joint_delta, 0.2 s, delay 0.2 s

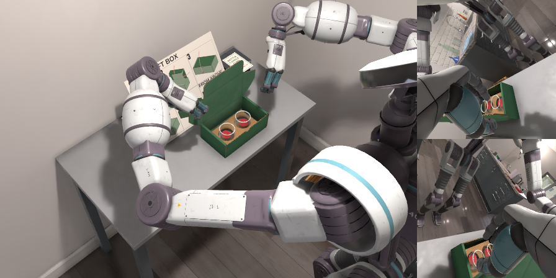R joints 70 55 -63 95 115 -85 -102, 602 -237 1003, 12 21 -97, -67 74 8, 45, tips 22 26 153, 30 91 155, 6 91 155. L joints 68 30 -49 80 101 -100 -119, 687 77 1014, 18 -40 -90, 91 41 0, 44, tips 21 -26 153, 30 -90 155, 6 -91 154. Torso joints 545. Camera -141 754 2224, 45 -42 -79, -68 -74 0

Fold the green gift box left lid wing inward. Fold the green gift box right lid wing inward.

R576414490320477335237501t500499500i500500500m500500500 L502501501504501500502499t500500499i500500500m500501501 T499
